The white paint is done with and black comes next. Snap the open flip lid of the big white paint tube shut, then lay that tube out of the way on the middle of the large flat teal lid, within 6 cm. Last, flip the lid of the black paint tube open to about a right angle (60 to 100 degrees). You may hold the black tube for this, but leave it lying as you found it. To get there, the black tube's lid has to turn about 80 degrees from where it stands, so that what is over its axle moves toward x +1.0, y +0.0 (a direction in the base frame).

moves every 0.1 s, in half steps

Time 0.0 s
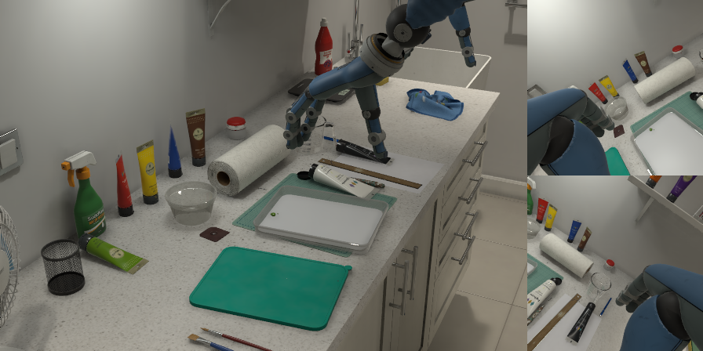C527 R616653721500600500412500548153t526483696i537667699m507668700r478668694e722515672 L538662603500600500588500452154t526517696i537333698m507332700r478331694e637521546

R504498501 L504496501
Li499500500m500503500
Li496500500m500531498r500517502
Li493500499m501569477r500566490
Li492500499m503583440r502592454
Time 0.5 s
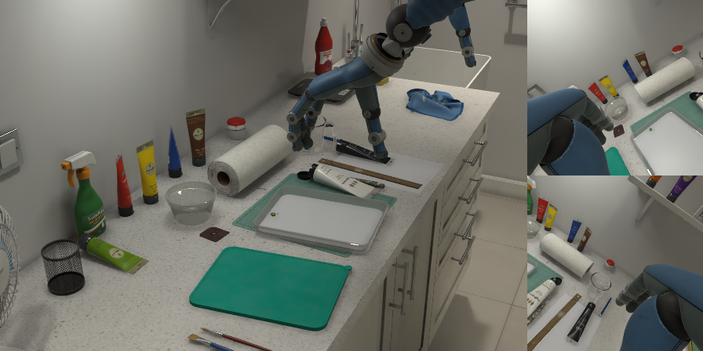C527 R616653721500600500412500548153t526483696i537667699m507668700r478668694e722515672 L538662603500600500588500452139t526517696i533334698m507372694r478362695e637521546

Li494500499m503558434r504575417
Li497500500m502523456r504532430
Lr501505464
Lm500501490
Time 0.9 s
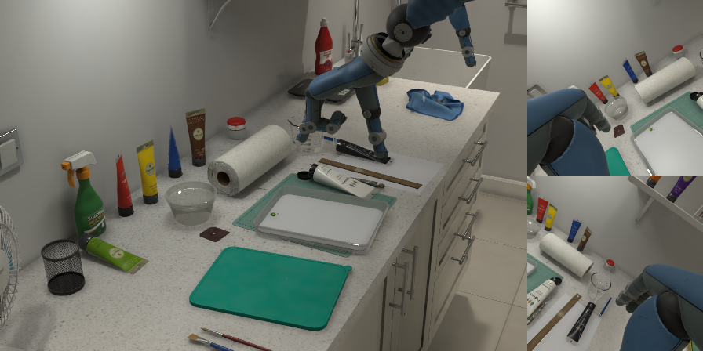C527 R616653721500600500412500548153t526483696i537667699m507668700r478668694e722515672 L538662603500600500588500452110t527518696i527333697m510430627r482435609e637521546

hold
Ri499500500m500497500
Ri496500500m500469498r500484502
Ri493500499m501431477r500434490
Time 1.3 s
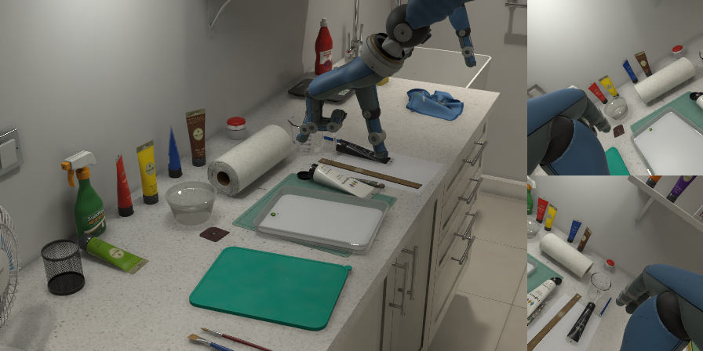C527 R616653721500600500412500548153t526483696i535667698m507657700r478664694e722515672 L538662603500600500588500452110t527518696i527333698m510430620r481435607e637521545

Ri492500499m503416440r502408454
Ri494501499m503442434r504425417
Rm502477456r504468429
Ri499500500m501495483
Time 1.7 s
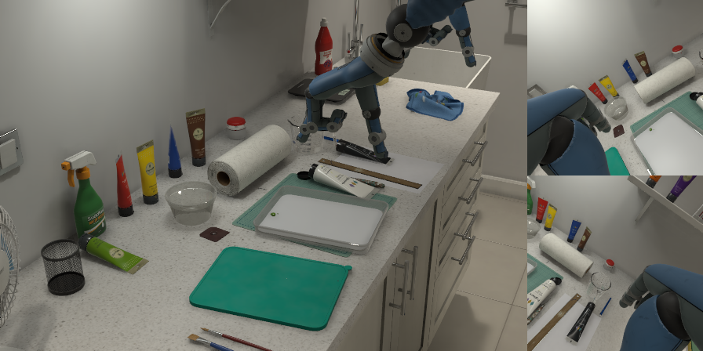C527 R616653721500600500412500548110t526482696i527668697m510571630r481565616e722515672 L538662603500600500588500452110t527518696i527333698m510430620r481435607e637521545

Rm501499491
Rt500501500i500499500m500500493r500500498 Lt500499500
R498500500500496500500t500509502i500491503 L504502511498506502500t500491502i500508502
R490504502500492502500t500515502i500487502 L505508528499514506500t500485502i500511502
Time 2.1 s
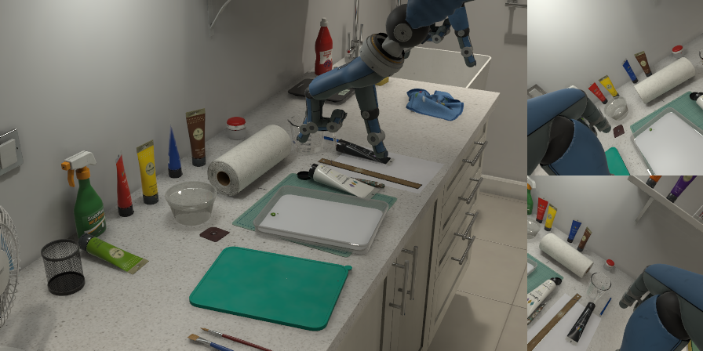C527 R616653721500600500412500548107t526484697i527665698m510570620r482565607e722515672 L538662603500600500588500452107t526516697i527336698m510430620r481435607e636521545

R478512502498484502500t500513501i500483501 L506518552498524511500t500487501i500511501
R466520504498478502500i500489499 L508528572497534515500i499512500
R458526504498472502500t500503500i499489500 L509534588496542519500t500497500i499512500
R454528505498470502500i499486500 L510540594496546519500i500512500
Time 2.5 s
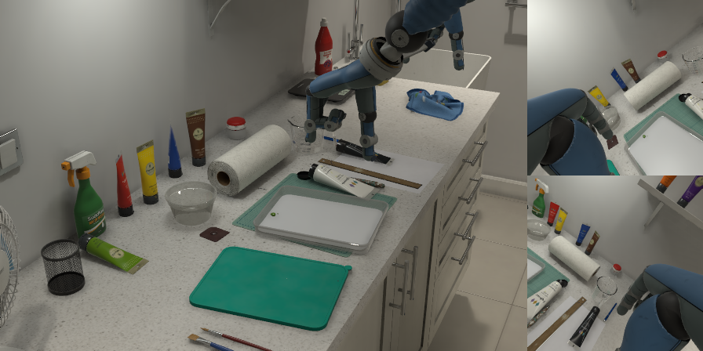C527 R612655722500600500408500539082t527500700i527646699m510570620r482565607e720517682 L538666612494600498580504440083t527501700i526354700m510430620r481435607e631524547

R454526503499470504500t500504498i500486500 L510538596496548521500t500496498i500512500
R454526503499470504500t500510500i500488500 L510540596498548521500t500490500i500512500
R453524501497470507500t500512500i500487500 L510538596498548521500t500488500i500512500
R454526503497468505500t500512500i500489500 L510538596498548521500t500488500i500512500
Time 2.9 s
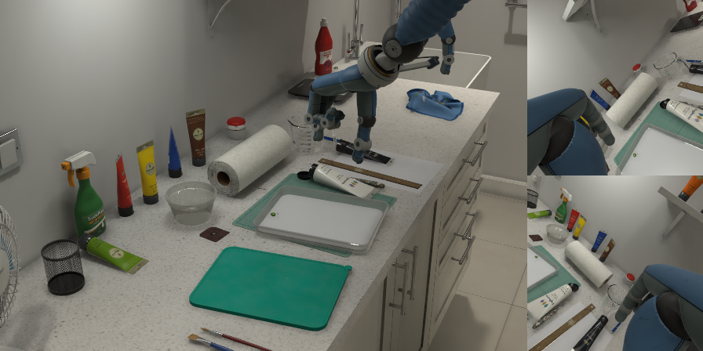C527 R604660722499600500403500524065t527508698i526627700m510570620r482565607e717521697 L539672626483598498562509422067t526492698i526370700m510430620r481435607e623529550

R454526503497468505500t500511500i500495500 L510540596497548519500t500489500i500505500
R454526503497468505500t500511500i500497500 L510540596497550519500t500489500i500504500
R454526503497470507500t500511500 L508540594499550518500t500490500
R453526501497470507500t500510500 L507540592500550520500t500499500i500504500m500500499r500500499
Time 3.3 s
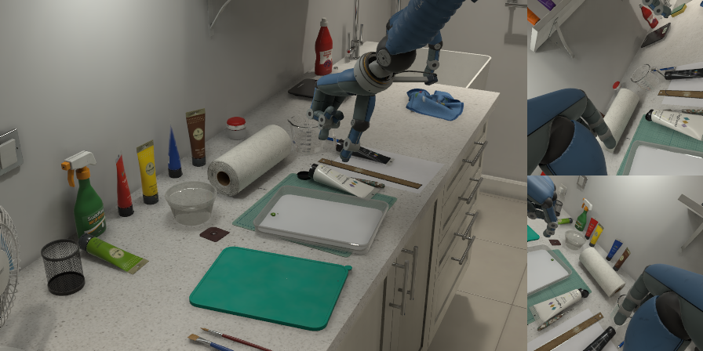C527 R596664723499600498400499507047t527522698i527622700m510570620r482565607e714528714 L539679641473596500539511408049t526478698i527376700m510430620r481435607e614536552

R453526501497470507500i501491499m500500498r500500498 L507540590500548520500t501489499i502515498m501500496r500500496
R451526501497470505500t500502500i500499500m501500500r500499500 L507542590500548520500t500496500i500501500m501500500r501500500
R452526503497470505500t500507499i500494499m500500499r500500499 L507540592500548520500t500496500i499500500m500500501r500500501
R451526501497470505500t500501500i499504501m500500501r500500501 L507542592499548518500t500501500i499492501m500500502r500500502
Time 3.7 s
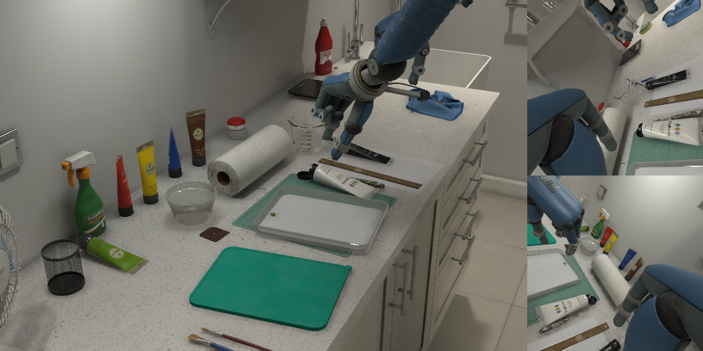C527 R589669723498600497400498491038t527529698i527618699m511570619r482564606e711538728 L539685655464593506513512402041t527472698i527381700m511430619r482435606e604545555

R452526503497470507500 L507542592497548519500t500501500
R451526501497470507500 L507542590497548519500
R451526501497470507500i500501500 L507540590500548520500
R453526501497470507500 L505540591500550520500
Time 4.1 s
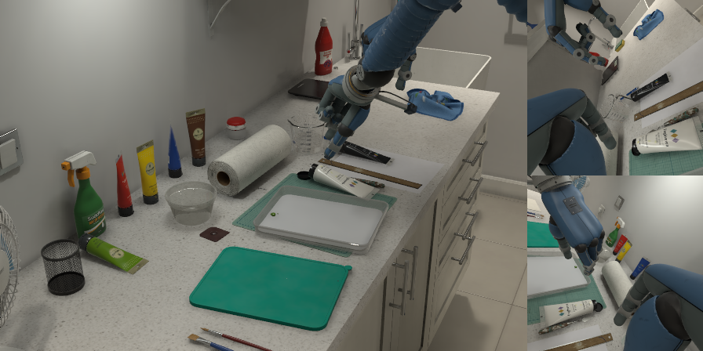C527 R581673723497600496403496475040t526529698i527621700m511570619r482564607e706550740 L540692670457590513487508401043t527473698i527377700m511430619r482435607e593557557

R453526501497470507500 L505540589500550520500
R453526501497470505500 L502540585500548520500
R451526501497470505500 L497542580501546518500
R451526501497470505500 L494546574501542518500
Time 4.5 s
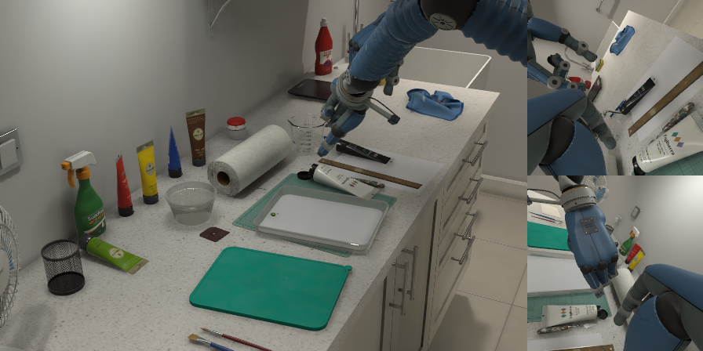C527 R574678724497600495409495459040t527529698i527621700m511570619r482564607e701563748 L540698684453585522462503408044t527473698i527377700m511430619r482435607e582576555

R451526501497470507500 L486556566503536514500
R451526499497470507500 L476568557504526511500
R457524500499474504500 L474572546503518506500
R465520500499480504500 L475566531
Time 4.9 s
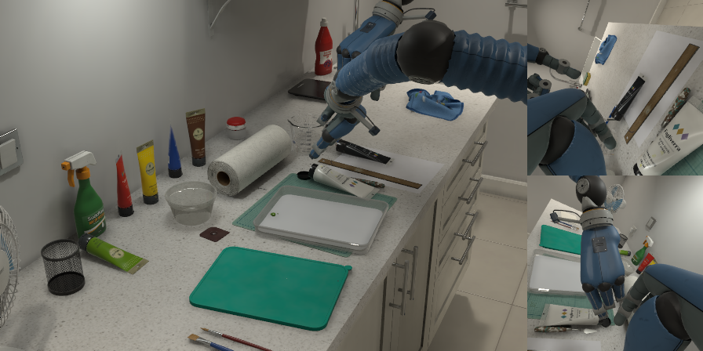C527 R566682724496600493417493445040t527529698i527621700m511570619r482564607e694576752 L537707695452583529447499415044t527473698i527377700m511430619r482435607e574600555

R477512498498486502500 L483548519504504501500
L491526508
hold
hold
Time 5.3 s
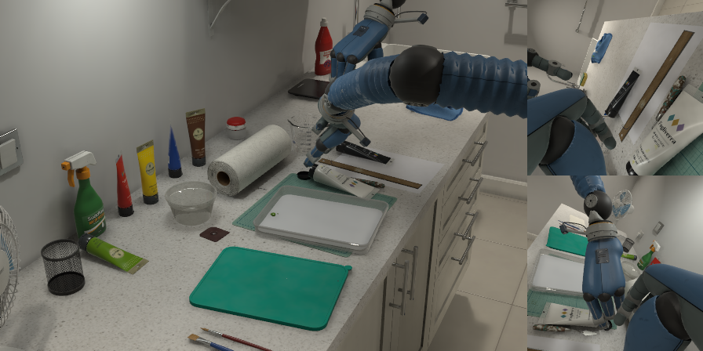C527 R563684724496600492421492440040t527529698i527621700m511570619r482564607e691582753 L534714697452582530446500416044t527473698i527377700m511430619r482435607e572609557

hold
hold
hold
hold
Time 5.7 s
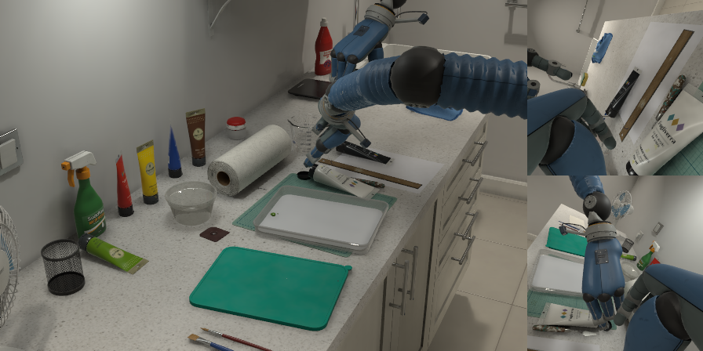C527 R563684724495600492420492440040t527529698i527621700m511570619r482564607e691582753 L534714697452582531446500416044t527473698i527377700m511430619r482435607e572610556

hold
R501494496 L506492497
R501492496
hold
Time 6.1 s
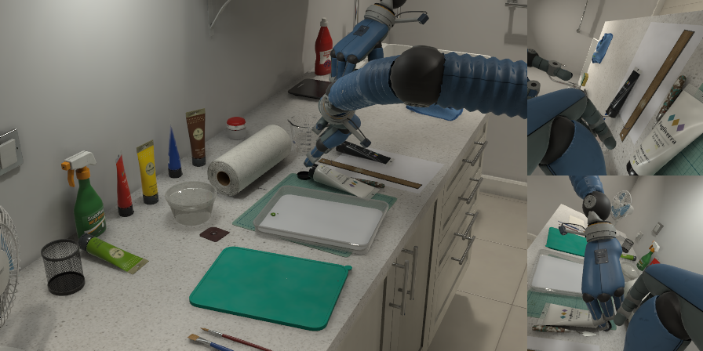C527 R563684724495600492420492440040t527529698i527621700m511570619r482564607e691582753 L535713697452582531446500416044t527473698i527377700m511430619r482435607e572609556

L504494497
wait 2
L498518500t500491500i500505500
L493540503
L489558506i500505500
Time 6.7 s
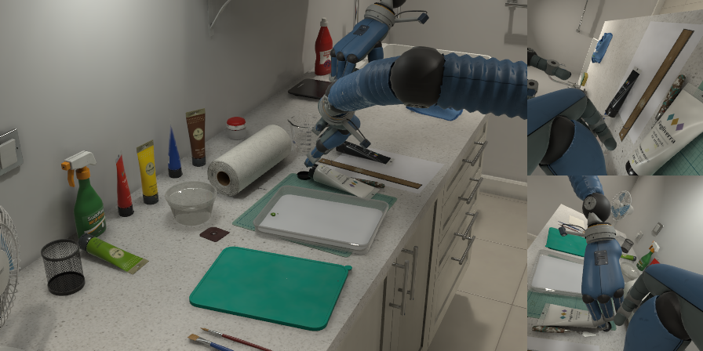C527 R563683724495600492420492440040t527529698i527621700m511570619r482564607e691581753 L534715698452582531446500416035t527466698i527381700m511430619r482435607e572611557

L487562507i500505500
L491552506t500494499i500506499m500500499r500500499
L494540501t499500500i500503500m500500501r500501500
L500522500r500500501
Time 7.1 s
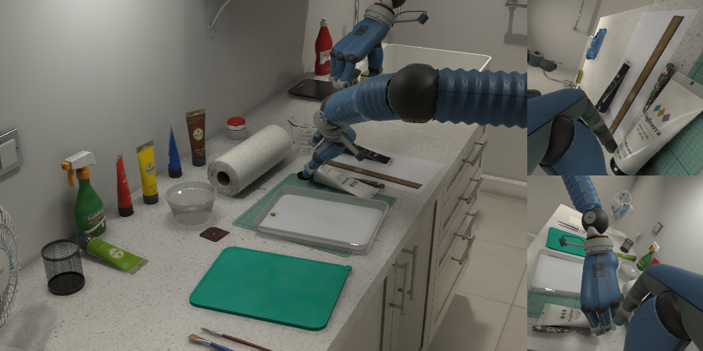C527 R562684724495600492420492440040t527529698i527621700m511570619r482564607e691581753 L532725699452582531446500416027t527462697i527386700m511430619r482436606e572619559

Lr500500501
Lt500501500
hold
hold
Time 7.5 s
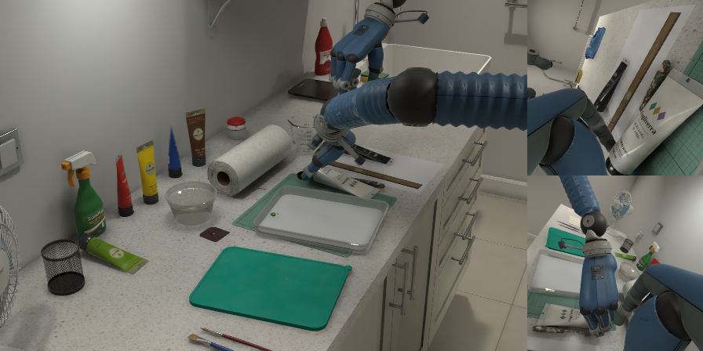C527 R563683724495600492420492440040t527529698i527621700m511570619r482564607e691581753 L532726699452582531446500416030t526464698i527386700m511431620r481436607e572620559

Lt500496500i500505500
Lt500495500i500506500
Li500506500
Lt500496500i501506500
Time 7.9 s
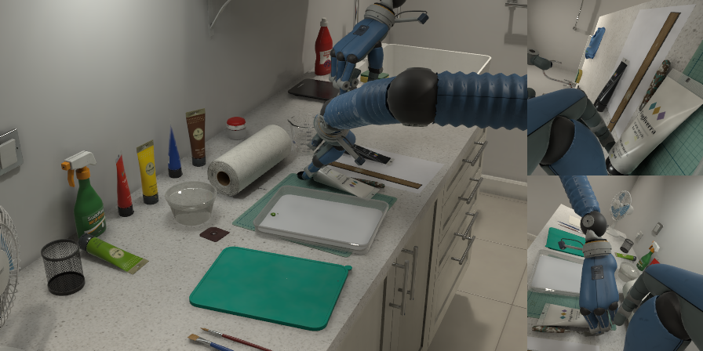C527 R563683724495600492420492440040t527529698i527621700m511570619r482564607e691581753 L532726699452582531446500416023t526459698i527392700m511431620r481436607e572620559

Lt500497500i501506500
Lt500496500i501506500
Lt501495499i501507498m499500499r500500499
Lt502482495i503519494m500500496r500500496
Lt503470491i505530490m500501495r500500495
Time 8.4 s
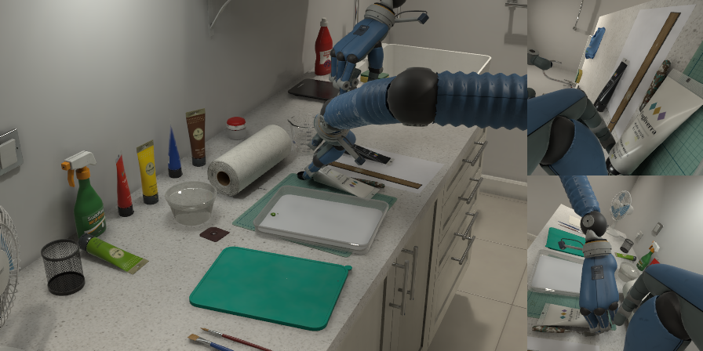C527 R563683724495600492420492440040t527529698i527621700m511570619r482564607e691581753 L532726699452582531446500416019t527457698i529396700m511430618r481435605e572620559

Lt503467490i505532489m500501495r500500495
L504492497500500502500t503467490i505532489m500500495r500500495
L509476496505500507500m500500495r500500495
L515458491509500515500m500500495r500499495
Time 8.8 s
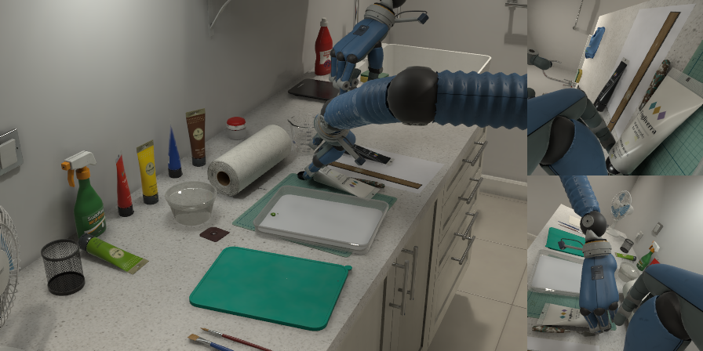C527 R563684724495600492420492440040t527529698i527621700m511570619r482564607e691581753 L532726699451582531446500416017t527456697i529396700m511431612r482435598e572619559

L522442490514500520500m500500495r500499496
L530434486515502524500m500500495r500499496
L536432485515502526500m500500495r500499496
L541428480516502530500e547356562
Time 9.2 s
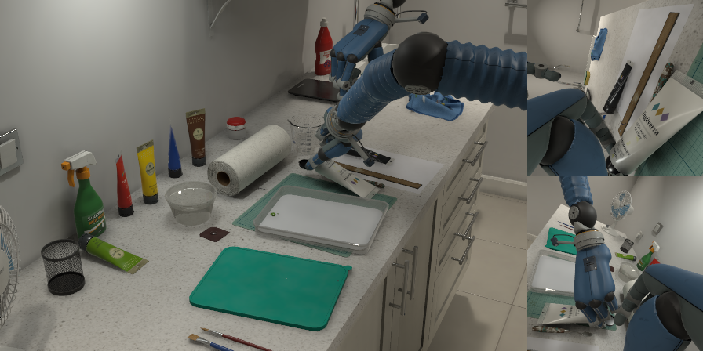C527 R563683724496600492420492440040t527529698i527621700m511570619r482564607e691581753 L534717697442573538446501416017t527456697i529396700m511431605r481434593e575601561

R501498496 L546424475519502533500m500498497r500498498e556364569
R489500486 L551422466519500535500e556386559
R474502470 L553424459519498537500m500498498r500498499e552406549
R456506451 L557428457519498537500
